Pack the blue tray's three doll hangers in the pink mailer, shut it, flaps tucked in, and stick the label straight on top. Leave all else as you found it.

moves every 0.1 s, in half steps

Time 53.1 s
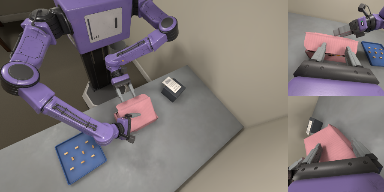C560 R519672304571558540500557418094e413603316 L504662334546538419413500451061e546597402

R499506504 L505526494
L505520491
L506516489
R500500503 L506514489
L507512488
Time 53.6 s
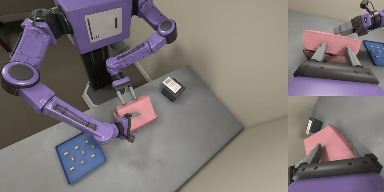C560 R519673304571558540500558418094e413603316 L505666332546537419413500451061e546600402

R499498504 L509510486
R497498503 L511508483
R497498503 L511506483
R499500502500502500500 L510504485504500501500
R500504503502502501500 L507504485507502504500
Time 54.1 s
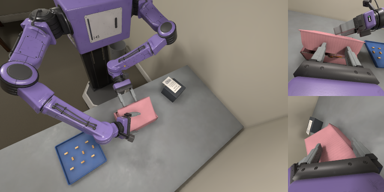C560 R519672305571558540500557418094e412603316 L507668330546538419413500451061e547602402

R502506501 L507504488509500505500
R502508501 L506504489511500506500
R502510501 L505510494512500507500
R500512503 L503514497514500509500
R500514503 L501516498515500510500
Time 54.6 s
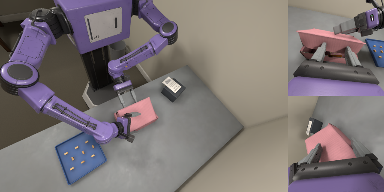C560 R519673305572557540499558419094e413603316 L507669328544545422413500451061e549604404

R497516503 L500518500518500510500
R497518503499498502500 L499520502518500510500
R497520503 L497524503520500511500
R499522504497496500500 L498526506520500511500
R498522506497496500500 L498526506520500511500
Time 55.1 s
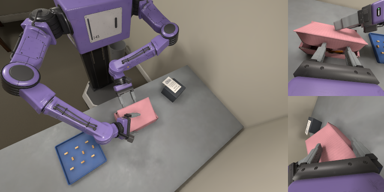C560 R519675305572557539499557418094e413604316 L506673329540558429413500451061e551606405

R498520506496494499500 L499524504518500510500
R496516507494494498500 L499520504518500510500
R495516506493492496500 L499518504517500511500
R495516506493492496500 L499516504515500510500
R495514506 L499512502512500507500
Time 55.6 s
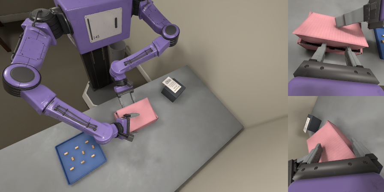C560 R518677305572557540504554416094e413606316 L506677331535568436413500451061e553609407

L499506502
R496510505499498502500
L501500498
hold
hold
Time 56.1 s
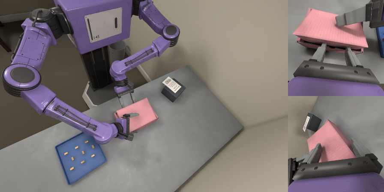C560 R518677305572557540505552415094e412606316 L506678331534571439413500451061e553609407

L492484522500500497500
R497510503499498502500 L488472547501502493488
R495514503493494499500 L517474568509512476500
R493518502487490494500 L559490574517524457475
R493522502484488492500 L606506573525536438500
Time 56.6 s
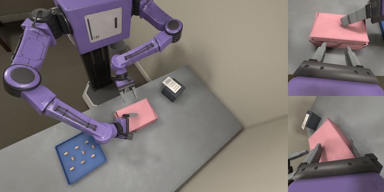C560 R517679306571558540509549413094e412607316 L509674341539569439410514459053e555603409

R494524501484488492500e494522501 L634518573529542426462
R496524502485490493500e494522501 L646520575534540420500
R494524501487490494500 L645520582537536414500
L638514594538526412500e468424492
R494508501 L630508603538514409503
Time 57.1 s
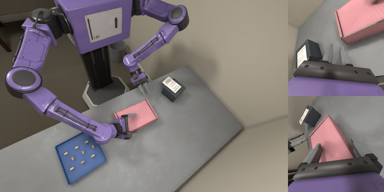C560 R517682306572557540516542411094e411610316 L536678357559556441426567489023e557588413

R497480497 L621500617535502407500
R497446495494498501492 L611492627532490404507
R496416492490498500500 L603484636528484402500
R485404496486498499460 L592478634526480405500e383550422
R462416500470496496460 L566478600517484429500e419552447
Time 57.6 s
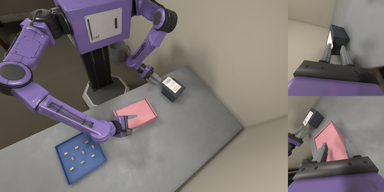C560 R515670305571559538517537409046e408603316 L557677382587520454480598505030e538586400

R437432505454492493460
R417446507442490489460e386446523
R412452510439490489483e382460530
R434466511455492492500e408474528
Re453486516
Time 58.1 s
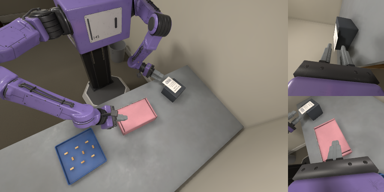C560 R501660306574565519523503403000e388593320 L560675386590510457492599507030e532590397

hold
R497500500497498500500
hold
R497500500
hold
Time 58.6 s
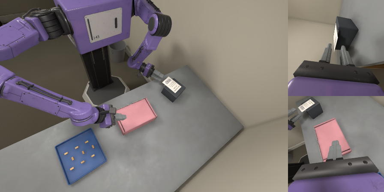C560 R500660307574565519524500403000e386592321 L560676386590510457492599507030e532590397

hold
L518502494
L534502487
L549502481
L553504479
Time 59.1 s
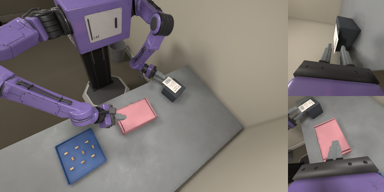C560 R500659307574565519524500403000e386592321 L565676384590510458492599507030e535590398

L540502486
L523502491500502500470
hold
hold
hold
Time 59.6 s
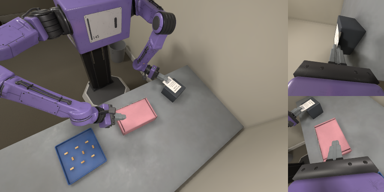C560 R500659307574565519524500403000e386592321 L569675383590509457493600506000e538589399

L500502500502500501500
L499482502
L496460502
L492440494502506501500
L486436479502514501500
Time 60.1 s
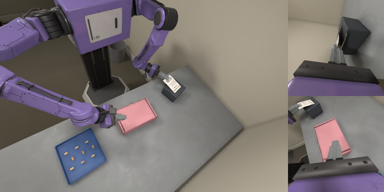C560 R500660306574565519524500403000e386592321 L568670382589510456493599507000e538584400

L478442451501530498500
L472452423500544497500
L466460403501556496500
L460466390501564496500
L456468387501568496500e491464514
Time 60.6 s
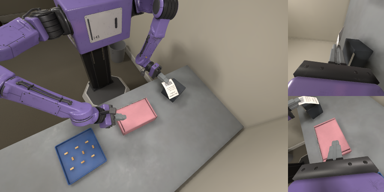C560 R500660307574565519524500403000e386592321 L562661366571509430497600509000e534573403

L453470387501570496500e515470523
L452472388503570497500e524474527
L451476393503570497500
L449482401504570495500
L447486410504570495500
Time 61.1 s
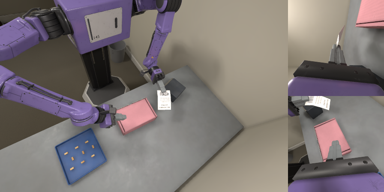C560 R500660307574565519524500403000e386592321 L553656344532508406504599510000e537568407

L445492419505570497500
L444498429507570498500
L444506439507570498500
L442514448507570498500
L442520458510570498500
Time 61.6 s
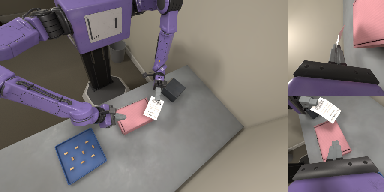C560 R500659307574565519524500403000e386592321 L541656331486512402511599510000e538569408

L440526466510570498500e498532480
L441530475513570497500
R502502501 L441534480513568497500
R503512505 L447536483511560496500
R504522511500502500500 L455540486511552496500
